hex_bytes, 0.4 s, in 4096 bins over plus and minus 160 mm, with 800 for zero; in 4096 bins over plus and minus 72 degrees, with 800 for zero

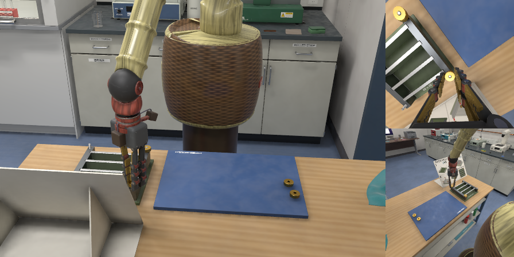R -161 673 947, 0 100 0, 77 0 -64, 26. Base. Camera 749, 0 48 88, 100 0 0

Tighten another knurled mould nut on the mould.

8078028028077FFD3EFF9800800800
